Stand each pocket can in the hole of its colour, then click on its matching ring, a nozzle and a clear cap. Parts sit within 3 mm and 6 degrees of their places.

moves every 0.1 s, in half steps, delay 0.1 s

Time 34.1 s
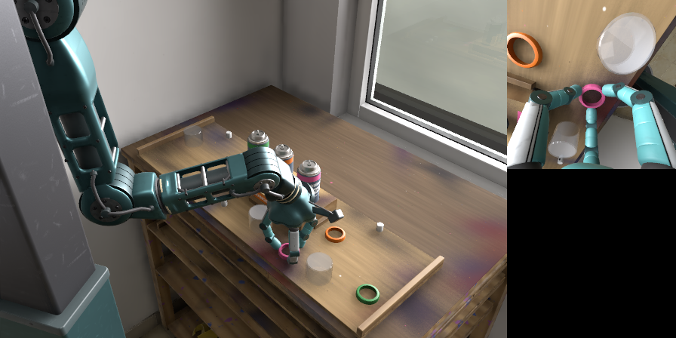C536 R512688432500600500417500445038t500474652i524514652m475514652e432635415

R501438506501500493500
R503416514503498485500
R508408530506492478500
R514412545505486476500
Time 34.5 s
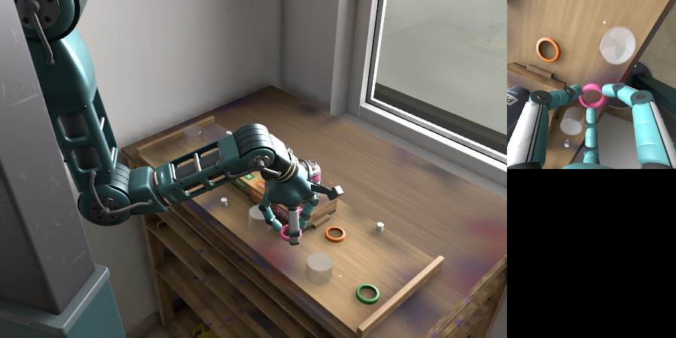C536 R513673434507600502417507444038t500474652i524514652m475514652e432636415

R520420560504482482500
R526426570503478489500
R530432577498476505500
R532438578494476517500
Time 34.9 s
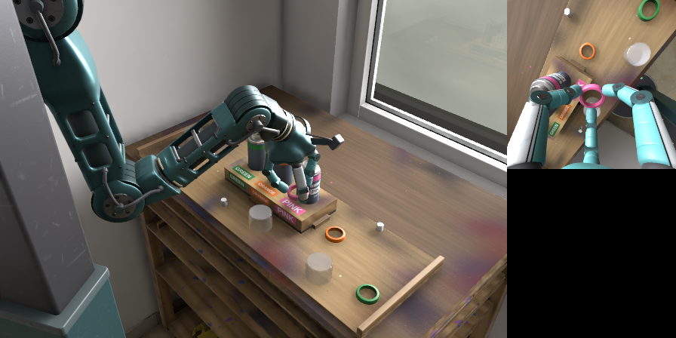C536 R517657447518598506428517433038t500474652i524514652m475514652e436635416

R534460582490478524500
R532484581490480524500
R524502562494484517500
R514510541498490508500
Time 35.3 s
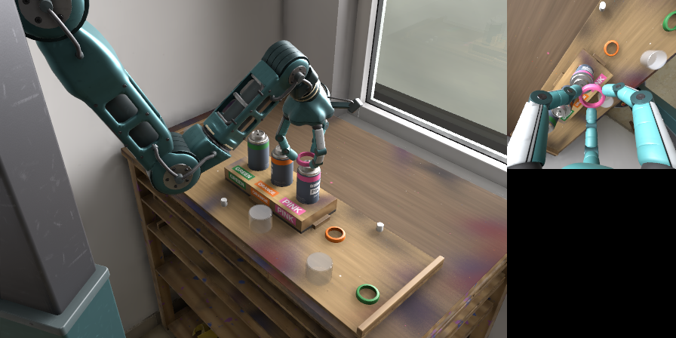C536 R524650463502600500437501422038t500474652i524514652m475514652e458629427

R505508518501494502500
R501502506
hold
hold
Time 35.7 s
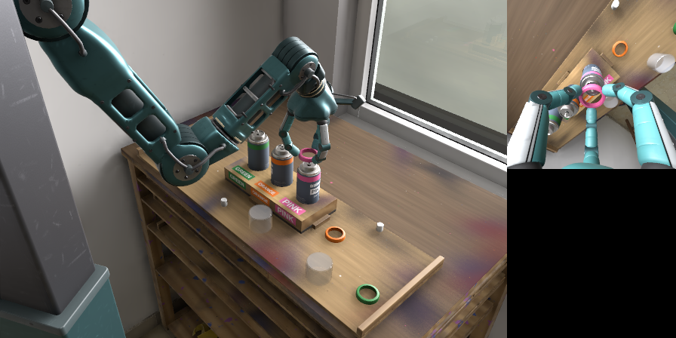C536 R525651467500600500440500420038t500474652i524514652m475514652e462627430

hold
R502512499
R503522498
R502526499
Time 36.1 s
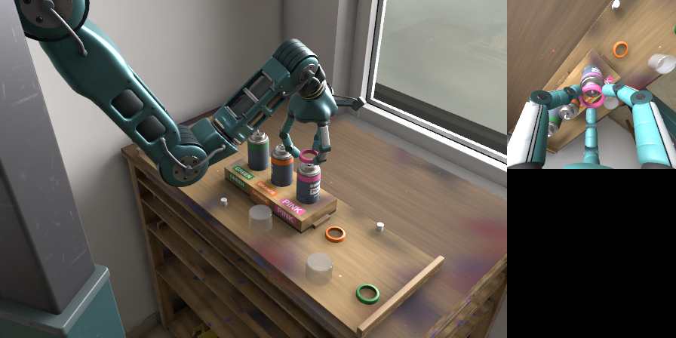C536 R525653467500600500440500420038t500474652i524514652m475514652e462627429

R500524500
R500524500
R500520500
hold
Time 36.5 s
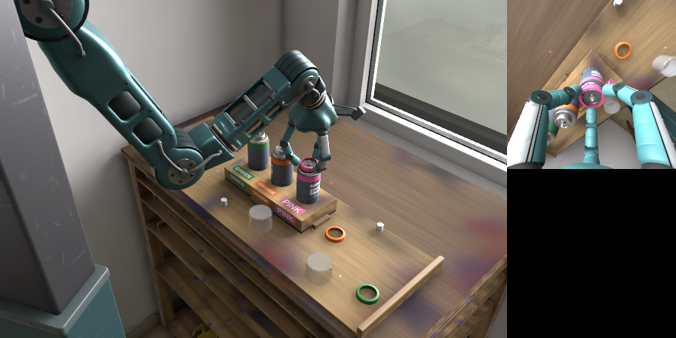C536 R525658467500600500440500420038t500474652i524514652m475514652e460628429

R500504500
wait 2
Rt500510496i488493495m512494496
R500504500t500520490i475486486m525486487
R500514500t500531482i462478473m538479474
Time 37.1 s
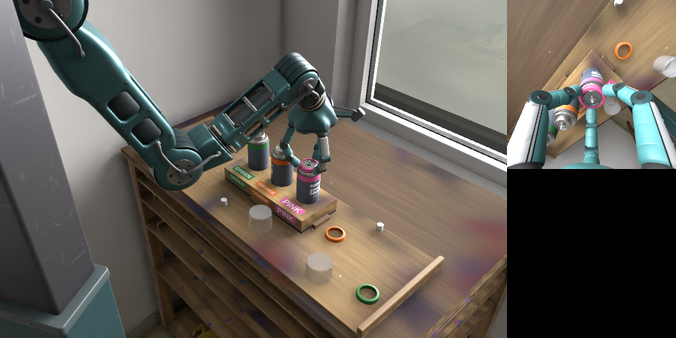C536 R525658467500600500440500420038t500475652i524514652m475514652e460628428

R500524500t500534480i459477470m541477470
R499532498
R499538498498500501500
R500538500t500532481m540477471
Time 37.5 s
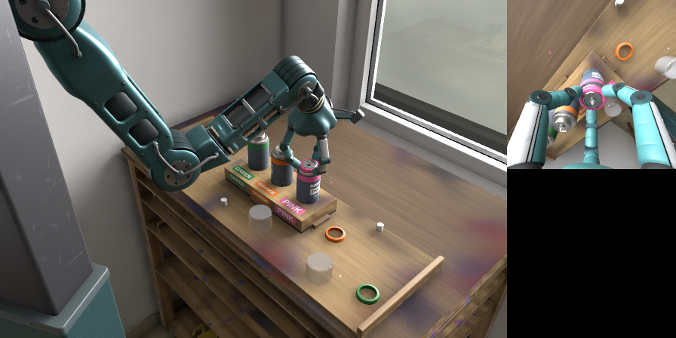C536 R525660467501600501440502420036t500476651i523513651m476514651e459628428

R500534500
R500524500
R500510500
R500500500
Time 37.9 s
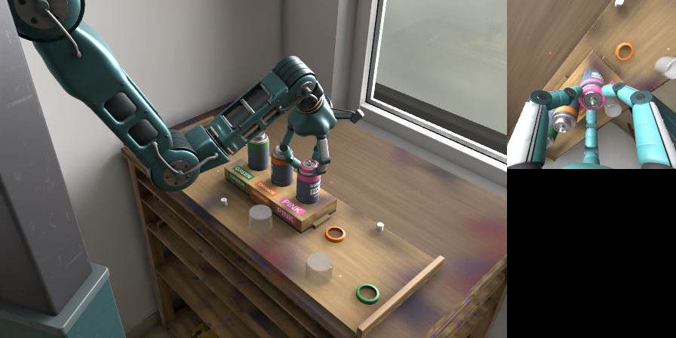C536 R525659467501600501440501420036t500476651i523513651m476514650e459628428

R500490500
R499490498
hold
hold
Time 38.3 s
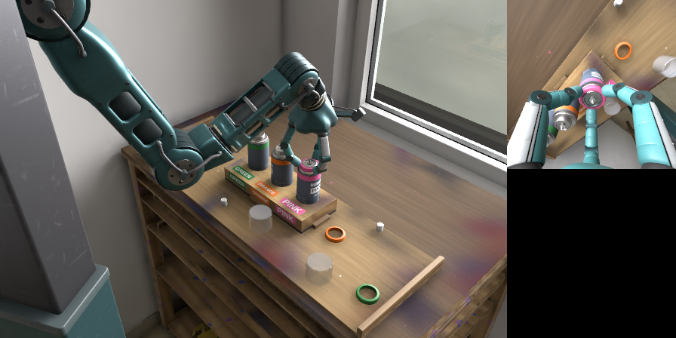C536 R525658467500600500440500420036t500476651i523514651m476514651e460628428

R500496500
hold
hold
hold
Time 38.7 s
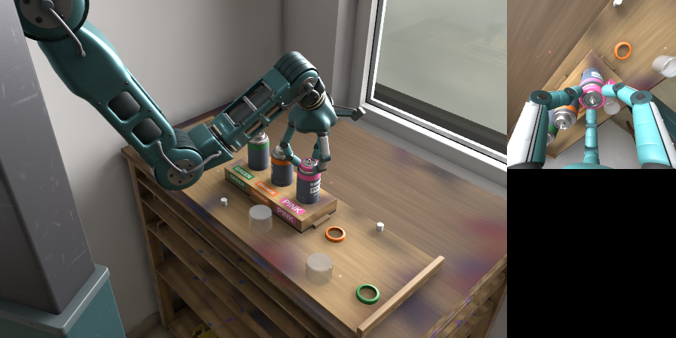C536 R525658467500600500440500420036t500476651i523514651m476514651e460628428

hold
R498506501t500525487i468481480m532482481
R498512501t500509496i488493495m512493495
R500510500t500499500i500500501m500500501
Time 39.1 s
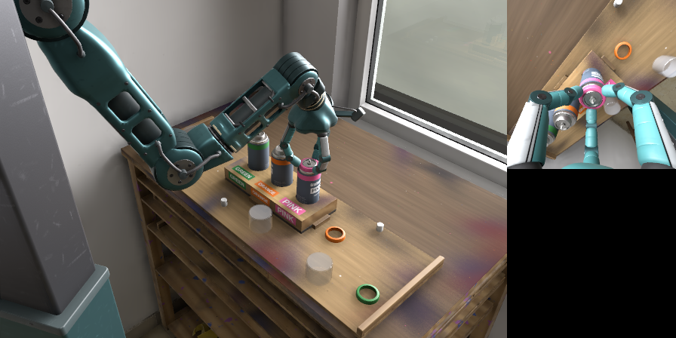C536 R525659467500600500440500420036t500476651i524514651m476514651e460628428

Rt500499500i501501500m499500500
R500502500t500499500i501501500m499501500
R500498500t500499500i502501500
R500484500t500494500i505503500m496503500
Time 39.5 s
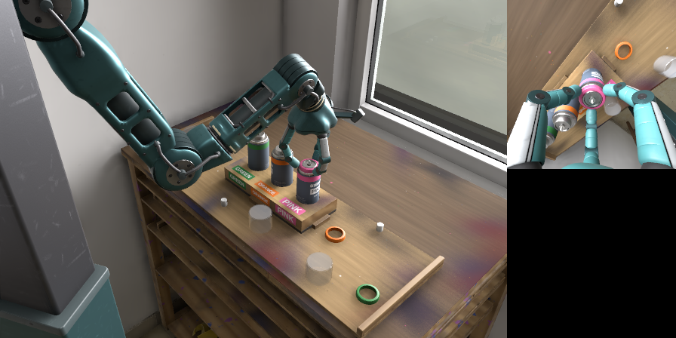C536 R525659467500600500440500420041t500473651i526515652m474515652e459628428

R502466495t500488500i508505500m492505500
R510448476502494492500t500490501i506504501
R521446456506488483500m496502501
R527492441508482477500
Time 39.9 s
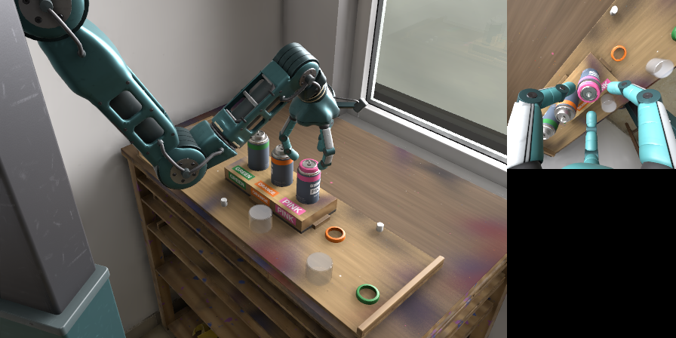C536 R527651464504600501443503418059t500462652i532519652m467519652e461627428

R529546438506478478500
R531580437499478489500
R533588440493480504500
R532590450489482518500
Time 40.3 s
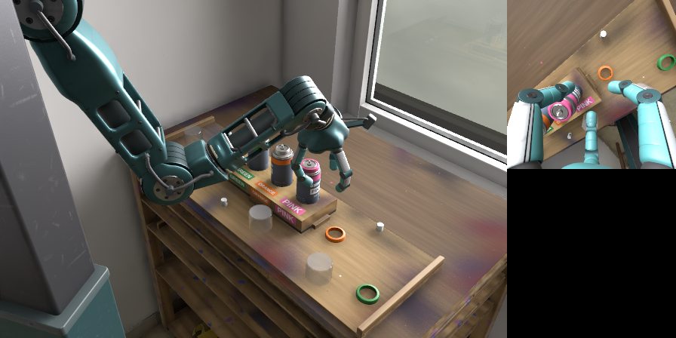C536 R533660451514599505456511411060t500462652i533519653m467519653e457630421

R527586462490482524500
R515568478494486517500
R506548490498492508500
R499524498
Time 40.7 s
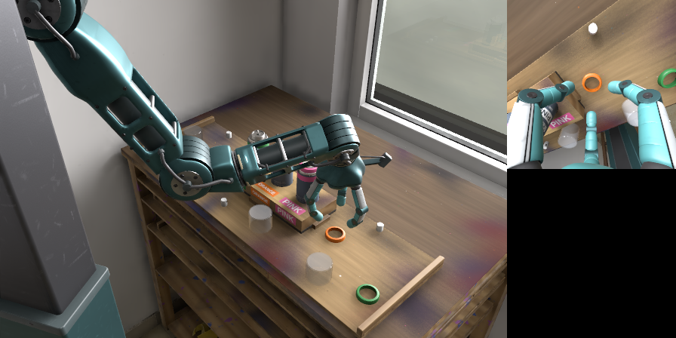C536 R538677444501600500466501406060t500462652i533519653m467519653e466626419

R498508501
hold
hold
R500500500
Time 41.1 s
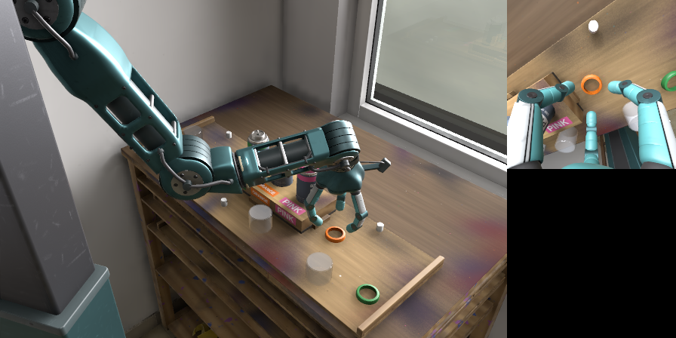C536 R538679444500600500466500406060t500462652i533519653m467519653e466626419

hold
hold
R500512500
R500524500
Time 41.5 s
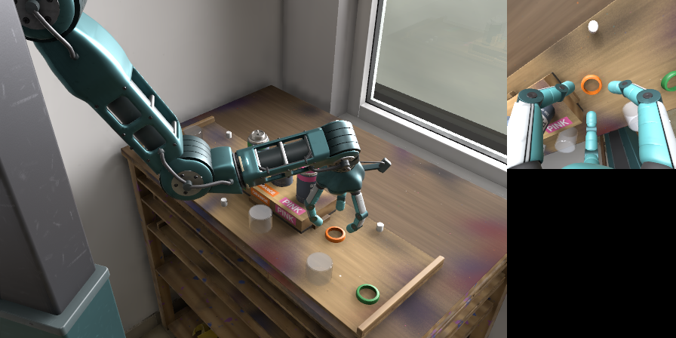C536 R538679444501600500466500406060t500462652i533519653m467519653e466626419

R500538500
R502544499
R502538499
R500526500500500500500
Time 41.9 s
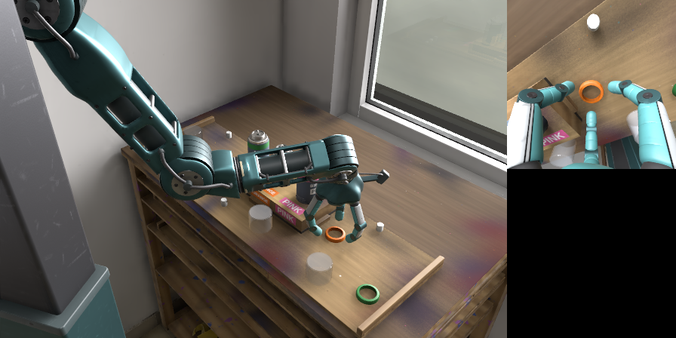C536 R538687444500600500466500406060t500462652i533519653m467519653e466626419

R500512500
hold
hold
Rt500503500i497498500m503499500
Rt500508500i492496500m507496500
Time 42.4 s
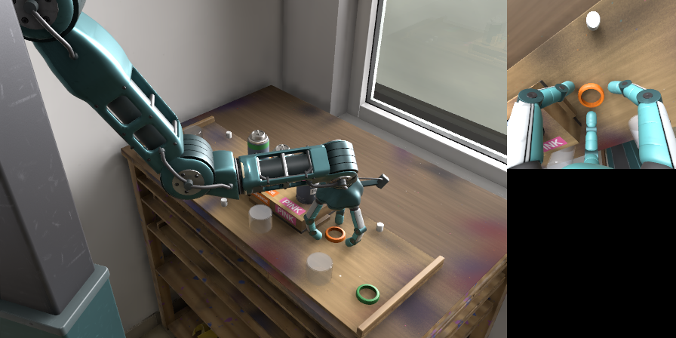C536 R538689444500600500466500406060t500462652i533519653m467519653e467626419

Rt500512500i489494500m511494500
Rt500512500i489494500m511494500
Rt500501499i497499499m502499499
Rt500504499i494496498m506497498
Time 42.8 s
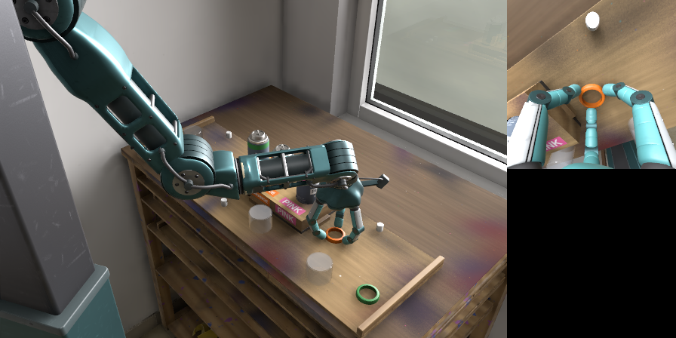C536 R538689444500600500466500406040t500473653i525514653m474515653e467626419

Rt500506497i491495496m508495496
R499498503
R498490501
R498476501
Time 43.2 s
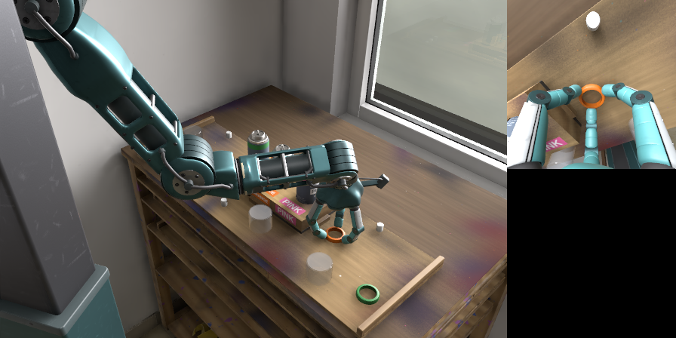C536 R538688444500600500466500406039t500473652i524514652m475514652e467626419

R498460501
R493434508502498492500
R486410515505494481500
R479398523508492473500
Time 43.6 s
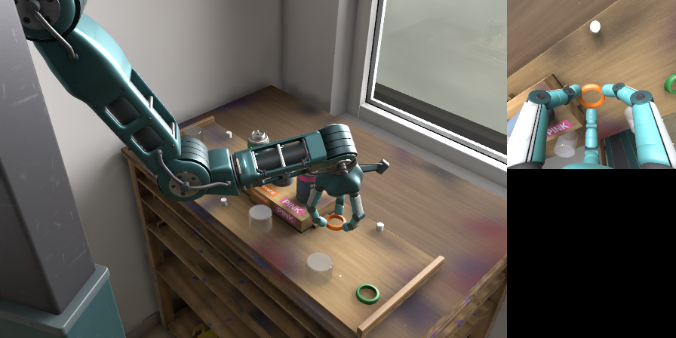C536 R537678445504600501467503406039t500473652i524514652m475514652e465627419

R475394528508490470500
R471396535509490472500
R469404543508488477500
R460426559503486494500
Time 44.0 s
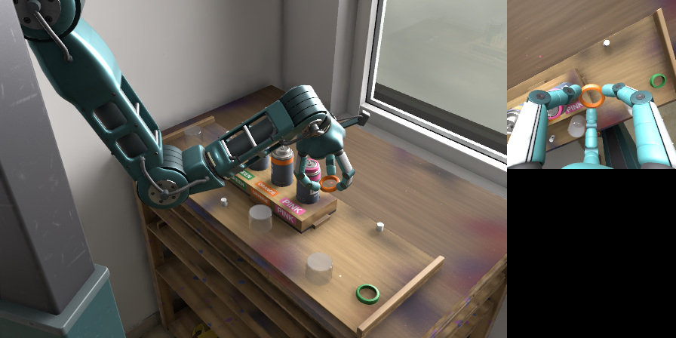C536 R532656452525597509476515404039t500473652i524514652m475514652e456630419

R451450576497484511500
R444474589492482523500
R443494594488482527500
R442504592486482528500
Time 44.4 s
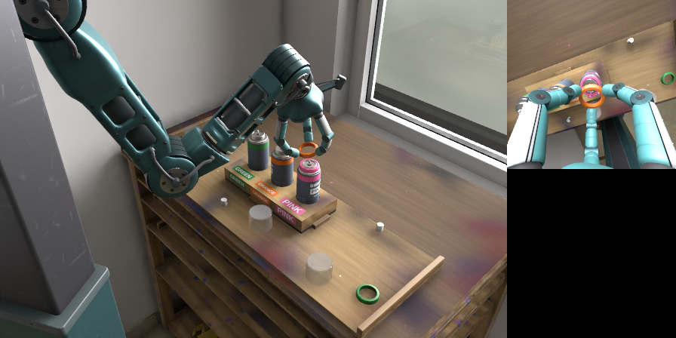C536 R521647468516598508486510401039t500473652i524514652m475514652e458629425

R447508585487482526500
R462516558491486517500
R482524529495494507500
R493518508499498503500
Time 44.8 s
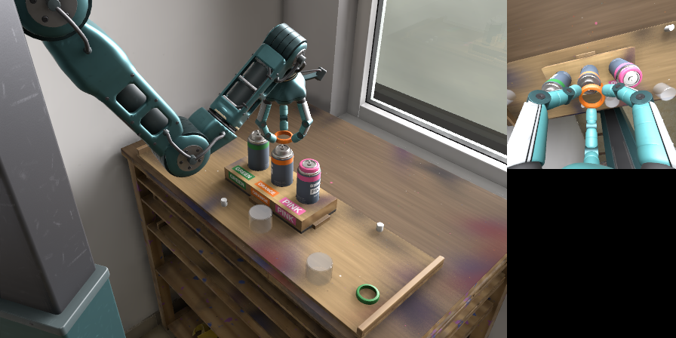C536 R511650482501600500496500400039t500473652i524514652m475514652e462625435

hold
hold
hold
hold
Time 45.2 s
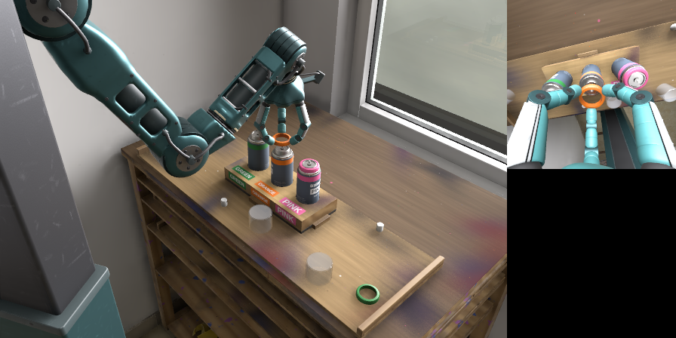C536 R511651483500600500497500400039t500473652i524514652m475514652e461626435

R503512501501500497500
R503524501503500496500
R500528500503500496500
R500524500
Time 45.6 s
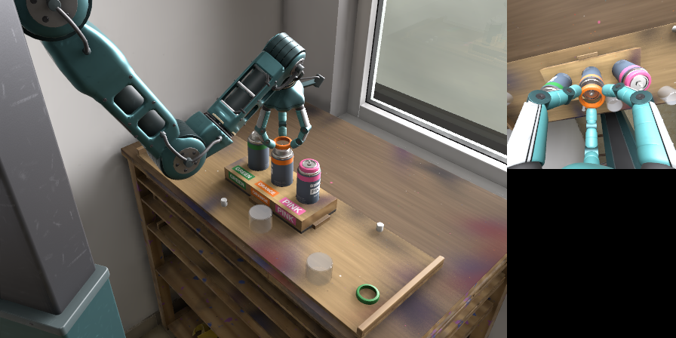C536 R511654483501600501497501400039t500473652i524514652m475514652e460626434

R500522500
R500520500
hold
R500504500
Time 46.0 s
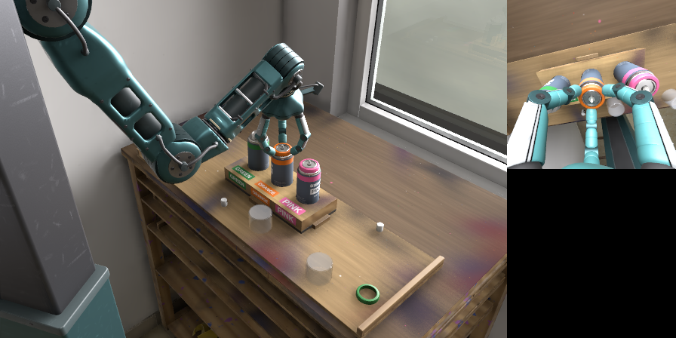C536 R511658483502600501497501400039t500473652i524514652m475514651e458628433

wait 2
Rt500509497i487494495m512494496
R500504500t500519491i474486486m525487488
R500514500t500531483i462479473m537479475
R500524500t500533481i460477469m540478471
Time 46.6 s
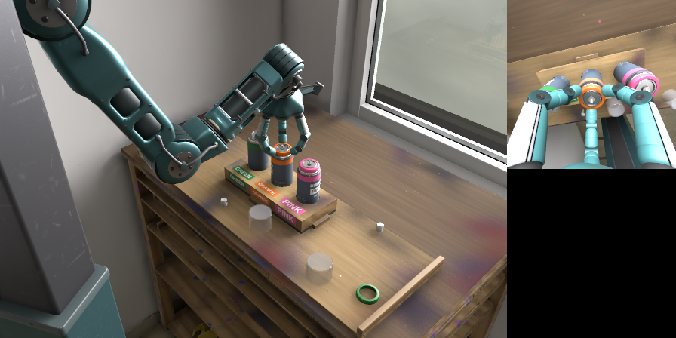C536 R511659483502600502497502400037t500474651i523513651m476514651e458628433

R500532500i460478470m540478472
R500538500
R500538500
R500534500
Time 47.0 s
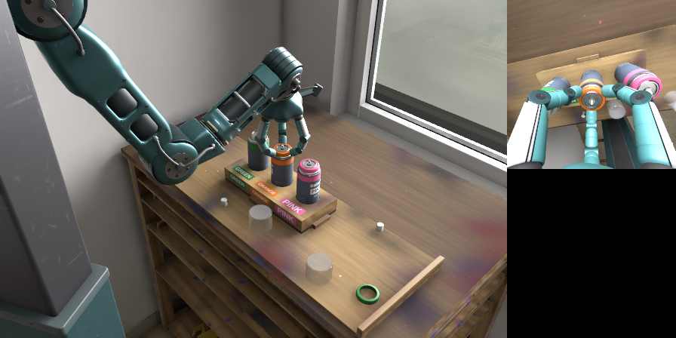C536 R511660483504600503497503400036t500475650i523513650m476514650e457628433

R500524500
R500510500
R500500500
R500490500
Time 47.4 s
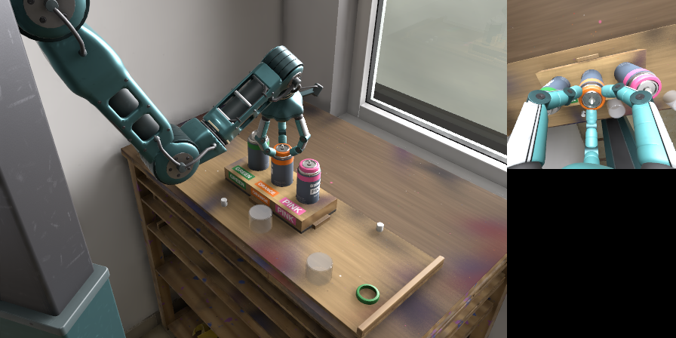C536 R511659483503600502497502400036t500475651i523513651m476514650e458628433

R500490500
R500490500
R499494498
hold
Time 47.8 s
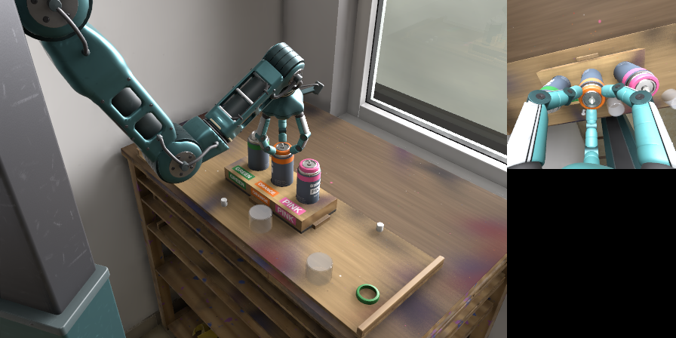C536 R511658483502600501497501400036t500475651i523513651m476514651e458628433

hold
hold
R500508500t500517493i478487489m522487489
R500514500t500501500i499500500m501500500
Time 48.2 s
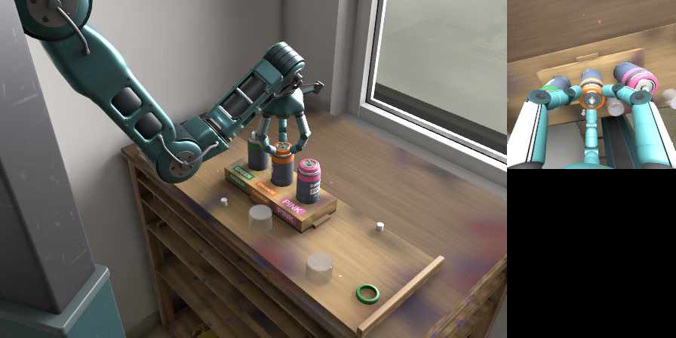C536 R511658483502600501497501400036t500475651i523513651m476514651e458627433

Rt500499500i501500500m499500500
R499504498t500499500m499501500
R499502498t500499500i501500500m499501500
R500498500t500498500i501501500m498501500
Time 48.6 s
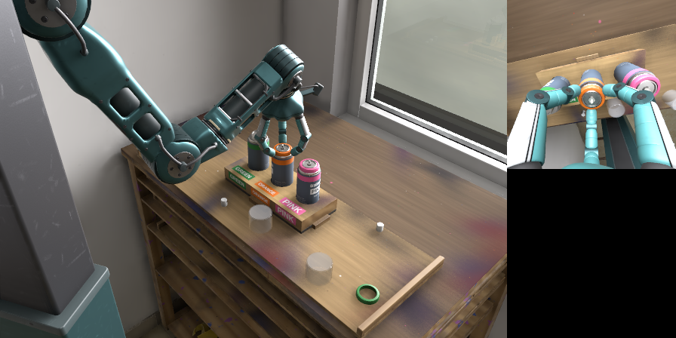C536 R511659483502600502497502400041t500472651i525514652m474515651e458628433

R500486500t500491500i508505500m493504500
R502470495500502500500t500489501i509505501m493504501
R507454480503508496500t500492501i507504501m495503501
R515448462507518492500
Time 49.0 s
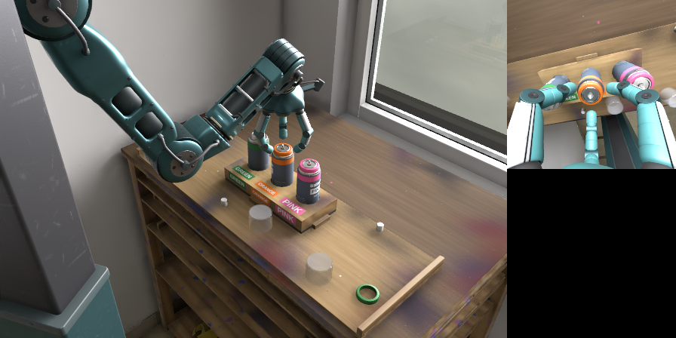C536 R512655482503600502496502400057t500463652i532518652m468518652e459627433

R520456445509526488500
R524468433511530487500
R529480426512532484500
R530490423513532481500
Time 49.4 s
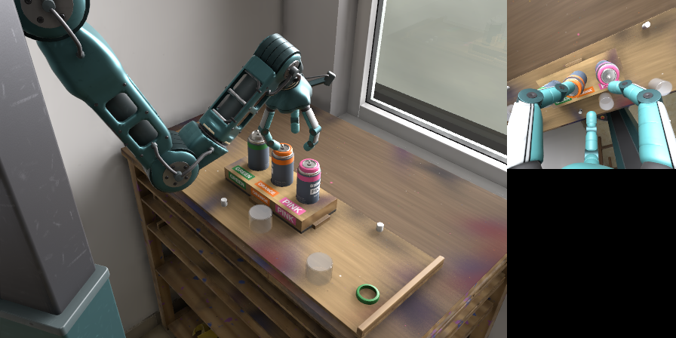C536 R517646471512599508478510403060t500462652i533519653m467519652e457629428

R528502427511532482500
R525514435510532485500
R526526437508534489500
R529536433507536492500
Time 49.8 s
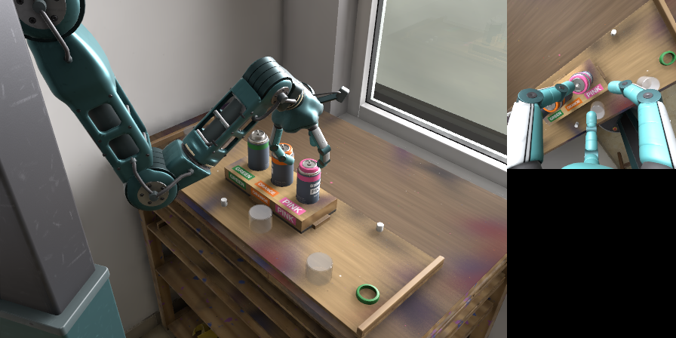C536 R523647456525596512458522412060t500462652i533519653m467519652e449632420

R532544427506538494500
R532546422505538497500
R534546421503538501500
R534546421502538503500
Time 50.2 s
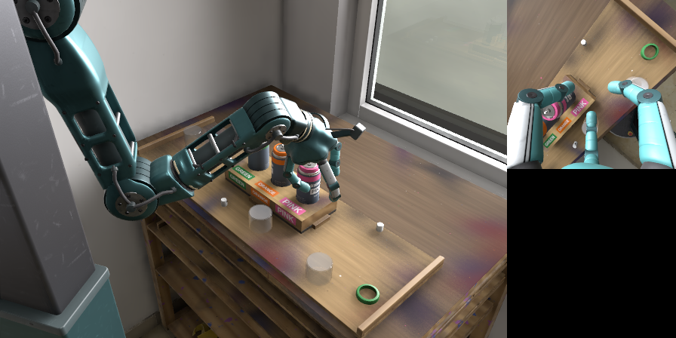C536 R530656441531595508436527428060t500462652i533519653m467519652e442634416

R534544426502536508500
R532542431502534515500
R532538434502532520500
R530538435500532521500
